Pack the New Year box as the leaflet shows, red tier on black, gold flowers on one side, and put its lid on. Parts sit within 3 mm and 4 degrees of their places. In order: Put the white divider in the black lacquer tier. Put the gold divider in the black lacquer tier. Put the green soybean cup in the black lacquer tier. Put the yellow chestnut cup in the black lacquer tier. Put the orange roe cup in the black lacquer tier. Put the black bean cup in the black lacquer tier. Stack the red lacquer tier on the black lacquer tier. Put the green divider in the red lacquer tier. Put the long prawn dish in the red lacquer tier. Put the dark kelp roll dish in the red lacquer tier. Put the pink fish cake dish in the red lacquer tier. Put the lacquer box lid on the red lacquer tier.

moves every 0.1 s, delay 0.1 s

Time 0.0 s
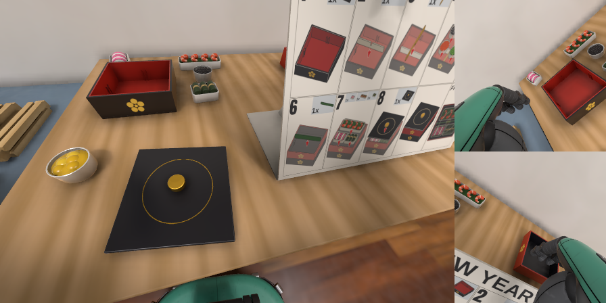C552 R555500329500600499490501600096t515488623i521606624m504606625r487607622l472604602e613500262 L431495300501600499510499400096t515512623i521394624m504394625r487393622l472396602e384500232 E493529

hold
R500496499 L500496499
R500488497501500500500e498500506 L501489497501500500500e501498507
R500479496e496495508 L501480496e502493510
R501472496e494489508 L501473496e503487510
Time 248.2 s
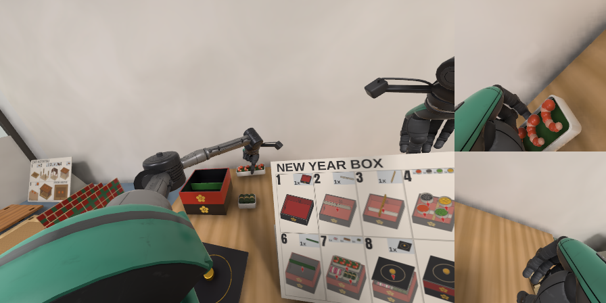C523 R603552332505600505563493577018t515530624i520563625m503563626r487563622l472566610e577519226 L518590415480598504481501402033t515488625i514423625m506456563r490459557l478459551e451544342 E557517

L489443495500500498500r500498499
L475450490502500493500
L459462484503499489500
L451472478503499489500
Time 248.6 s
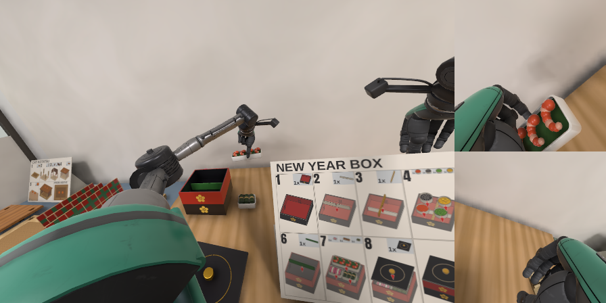C523 R603553332505600505563493577018t515530624i520563625m503563626r487563622l472566610e577519226 L512569413486599506481504402034t515488625i514423625m506455562r490457556l478458551e441540339 E557517

L447481474501499491500
L447487471501500493500e443497464
L447490470500500494500e448500460
L448491470500500494500
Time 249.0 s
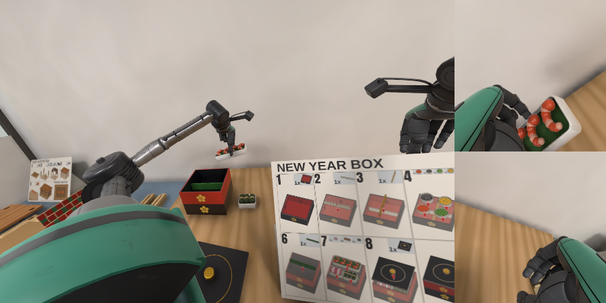C523 R603552332505600505563493577018t515530624i520563625m503563626r487563622l472566610e577519226 L495563404497600509483508402034t515488625i514423625m506455562r490457556l478458551e424538329 E557517

L448494471500500495500
L451500472501500495500
L463508478501499495500
L479516488500499496500
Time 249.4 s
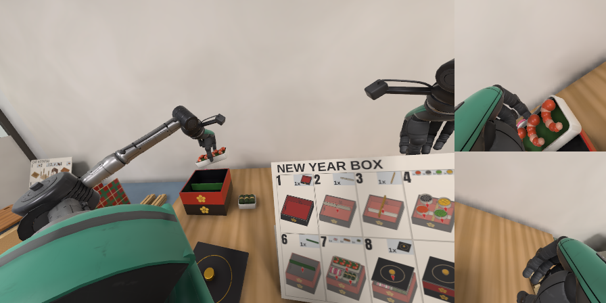C523 R603553332505600505563493577018t515530624i520563625m503563626r487563622l472566610e577519226 L473561392505599511484512402034t515488625i514423625m506455562r490457556l478458551e403540307 E557517

L493516496
L499509499
hold
hold
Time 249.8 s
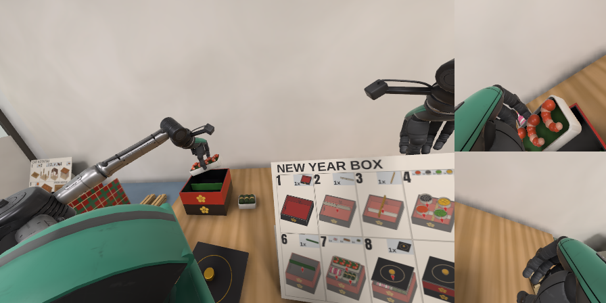C523 R603553332505600505563493577018t515530624i520563625m503563626r487563622l472566610e577519226 L470566390508599511485512402034t515488625i514423625m506455562r490457556l478458551e402541303 E557517

hold
hold
L501507501501501502500
L502516501501501505500
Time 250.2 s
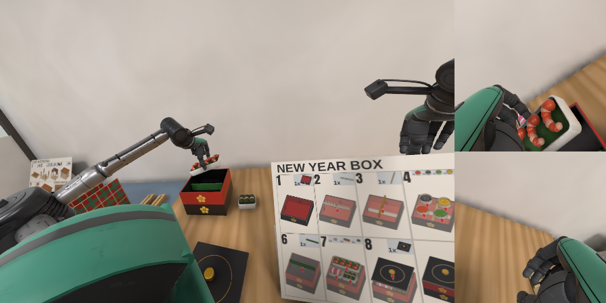C523 R603553332505600505563493577018t515530624i520563625m503563626r487563622l472566610e577519226 L470566390508599511485512402034t515488625i514423625m506455562r490457556l478458551e402541304 E557517

L502525501501500505500e501501502
L502528500501500504500
L500527500
L499523499
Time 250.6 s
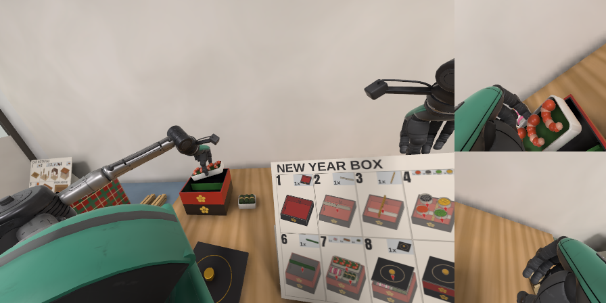C523 R603553332505600505563493577018t515530624i520563625m503563626r487563622l472566610e577519226 L470577391502599512484512402034t515488625i514423625m506455562r490457556l478458551e402540304 E557517

L500517499
L500512499t499485498i502515497
L500506499t500495500i501505500
Lt500501500i500499500
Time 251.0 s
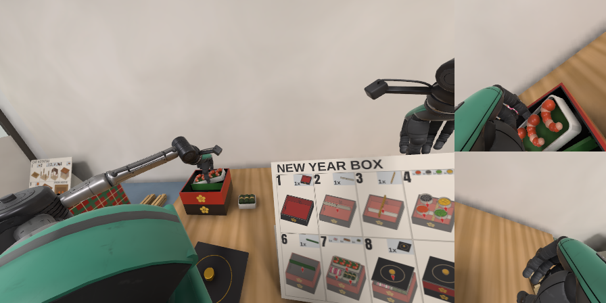C523 R603553332505600505563493577018t515530624i520563625m503563626r487563622l472566610e577519226 L470583391502599512484512402034t515488624i515423625m506455562r490457556l478458551e402540303 E557517

hold
L500499498t501501500i500498500
Lt500502500i500498500
L500499499t500496500i501503500m500501512r500503510l501503509
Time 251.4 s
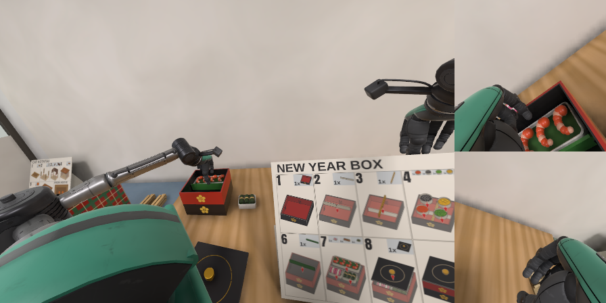C523 R603553332505600505563493577018t515530624i520563625m503563626r487563622l472566610e577519226 L470584390502599513484513402037t515490625i515421625m506455562r490457556l478458551e401540303 E557517

L498497502497501500500t500490500i501505500
L497495503495501501500t500488500i500505500
L496497504492501502500t500491500i500505500
L496502504491501502500t500496500i500505500
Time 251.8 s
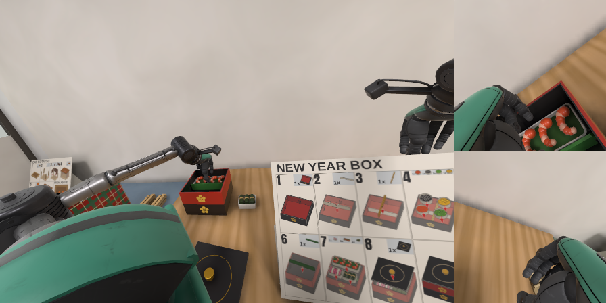C523 R603553332505600505563493577018t515530624i520563625m503563626r487563622l472566610e577519226 L470583391501600509483509402026t515482625i515425625m506457574r490460565l479461560e402540304 E557517

L497503503494501501500t500500499i500502500
Lt500493499i500508499m500500499r500500499l500499499
Lt500498500i500502500m499500500r500500501
L500499499500500500500t500493499i501507499m500500499r500500499l500500499
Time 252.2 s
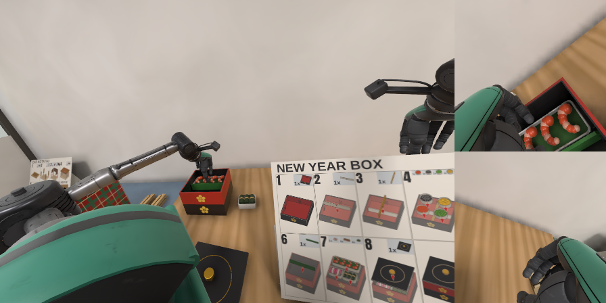C523 R603553332505600505563493577018t515530624i520563625m503563626r487563622l472566610e577519226 L469583392500600501481501402017t515475624i515431625m506457574r490460565l479461559e403539307 E557517

Lt500502500i500498500m500500501r500500501l500500501
hold
hold
hold
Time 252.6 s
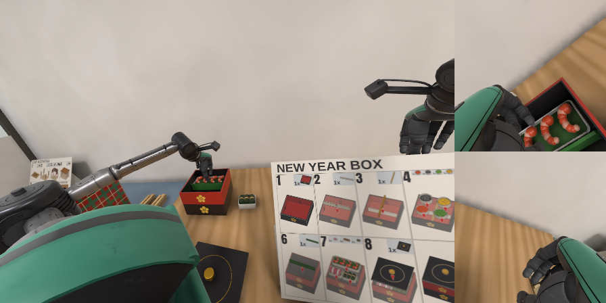C523 R603553332505600505563493577018t515530624i520563625m503563626r487563622l472566610e577519226 L469583391500600501481501402016t515475624i516431625m506457574r490460566l479461560e403539307 E557517

hold
L499499500
L499500500
L499501500
L499503500
L499504500
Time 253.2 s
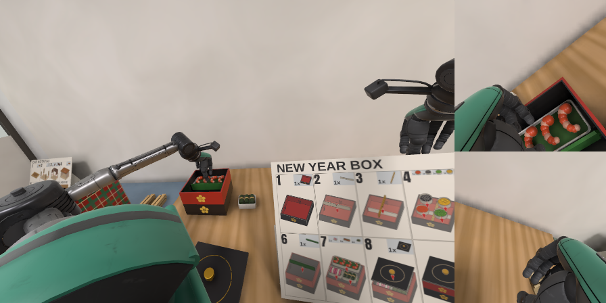C523 R603553332505600505563493577018t515530624i520563625m503563626r487563622l472566610e577519226 L468583392500600501481501402018t515476624i516430625m506457575r490460566l479461560e403539307 E557517

L500504500
L500503500
hold
Lt500501501
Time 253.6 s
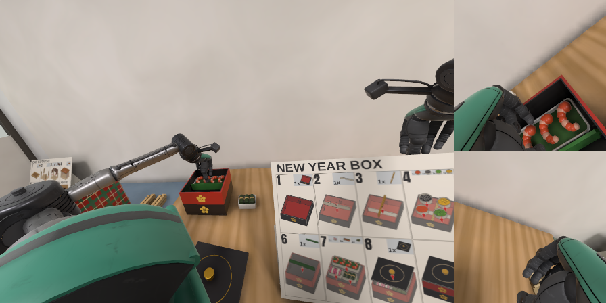C523 R603553332505600505563493577018t515530624i520563625m503563626r487563622l472566610e577519227 L468585392500600501481501402018t515476624i516430625m506457575r490460566l479461560e403539307 E557517

L500501500i500501501
Lt500498500i500502500m500500499r500500499l500500499
Lt500493499i500506499m500500498r500500498l500500498
Lm500500497r500500497l501500497
Lm500500497r500500497
L500501502m500500497r500500497l501500497
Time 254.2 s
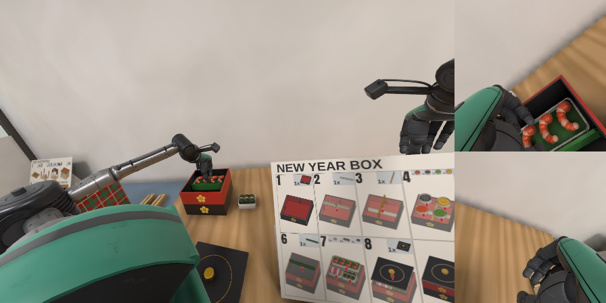C523 R603553332505600505563493577018t515530624i520563625m503563626r487563622l472566610e577519227 L468585392500600501481501402016t515475624i515432625m506456572r490460564l479461558e403539307 E557517

L500501504t501495499m500500497r500500497
L501502505m500500497l500500498
L501502505i501502499m500500497r500499498l500499498
L501502505t500496499i500501499m500500497
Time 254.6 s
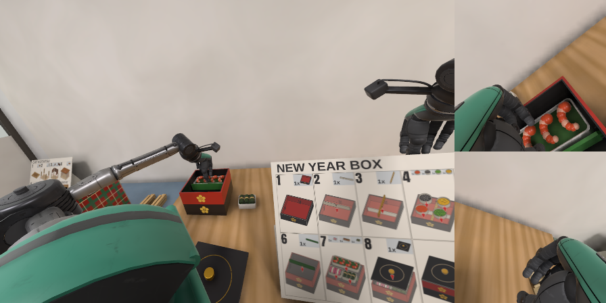C523 R603553332505600505563493577018t515530624i520563625m503563626r487563622l472566610e577519227 L468585393500600501481501402016t515476624i515433625m506456568r490460561l479461555e404539308 E557517

L501501505m500499498
Lt500493499i500502500r500499499
L500501502500499500500t500495499i500501500
L500499500t500499500i501500500m500501500e500504500
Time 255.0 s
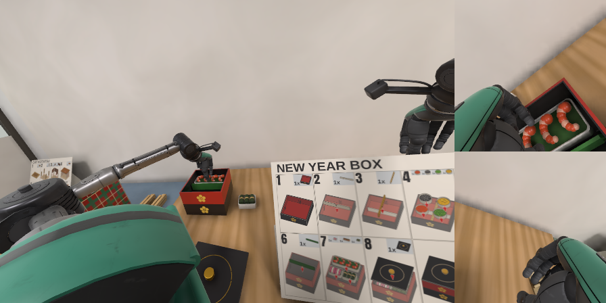C523 R603553332505600505563493577018t515530624i520563625m503563626r487563622l472566610e577519227 L469585394500600501482501402016t515475624i515434624m506456566r490459559l479460554e404539309 E557517

L500497499500500500500t500501500i500499500r500501501
L500495499
L499493499
Lm500500503r500500502l500500502
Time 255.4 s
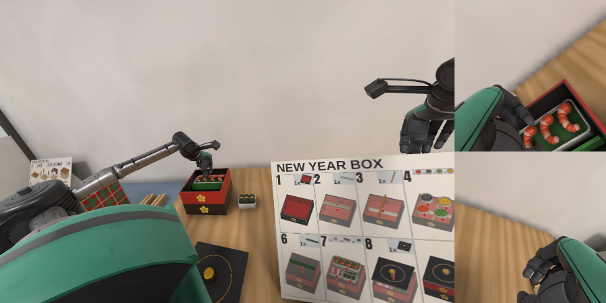C523 R603553332505600505563493577018t515530624i520563625m503563626r487563622l472566610e577519226 L468583393500600501482501402017t515476624i516433624m506457566r491460560l479460554e404540308 E557517

L500497499i500498500m500500506l500502503
Li499498501m500500506r500500502
Li499498501m500500502r500500502l500501503
Lm500500502
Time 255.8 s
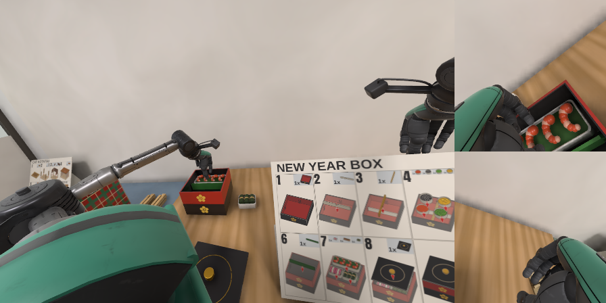C523 R603553332505600505563493577018t515530624i520563625m503563626r487563622l472566610e577519226 L468582393500600501482501402018t515476624i515430625m506457571r491460563l479461557e404540308 E557517

L500495500m500500502r500500502
L500485500r500500502l500500502
L505476497t500506500i500495500m500499502
L515471490t500511500i500489500r499500502
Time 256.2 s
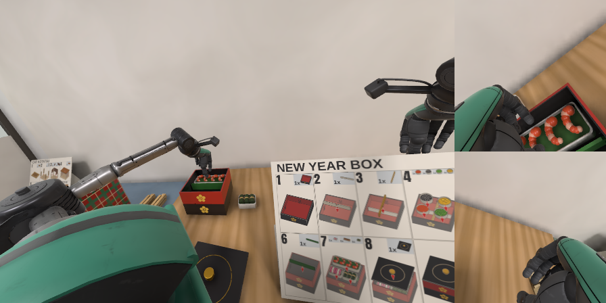C523 R603553332505600505563493577018t515530624i520563625m503563626r487563622l472566610e577519226 L469577393500600501482501402020t514477624i515429626m507457573r491460565l478461559e404539308 E557517

L528476482500499500500t500516500i500485500
L539488475500499499500t500515500i500485500r500500501
L545500471499499499500e511501516
L548506470499499499500e513503519
